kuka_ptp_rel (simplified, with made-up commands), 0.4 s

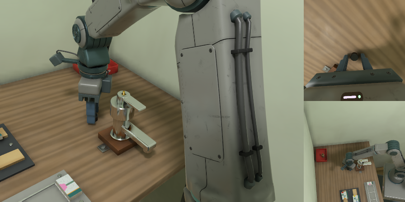R joints 3 21 9 106 -4 53 -55, 532 38 21, 1 0 -100, 89 -46 1, 40. Torso joints 393. Camera -28 205 452, 72 -44 -54, -45 -88 12

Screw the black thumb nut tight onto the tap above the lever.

PTP_REL {A1 -0.05, A2 0.38, A3 -0.02, A4 0.28, A5 -0.10, A6 -0.66, A7 0.11}
